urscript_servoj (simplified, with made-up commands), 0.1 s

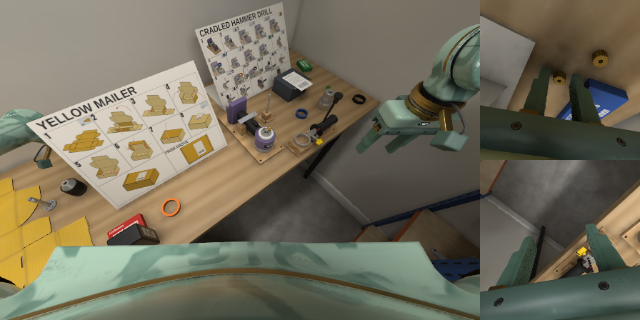R joints 114 76 -108 130 127 -105 86, 346 -325 219, 0 1 -100, 0 100 1, 61. L joints 53 69 -70 73 112 -65 -24, 468 501 17, 21 -19 -96, 62 78 -1, 25. Torso joints 394. Base. Camera 115 -1 555, 51 -1 -86, -1 -100 0
right: servoj([1.9864, 1.3269, -1.8925, 2.2628, 2.2158, -1.8370, 1.5019])
right: rq_move(113)
left: servoj([0.9240, 1.2037, -1.2209, 1.2676, 1.9506, -1.1273, -0.4245])
left: rq_move(197)
set_torso([0.394])
set_base([0.000, 0.000, 0.0000])

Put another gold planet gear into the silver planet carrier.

left: servoj([0.9201, 1.1989, -1.2208, 1.2610, 1.9484, -1.1213, -0.4295])
set_base([0.000, 0.000, -0.0002])
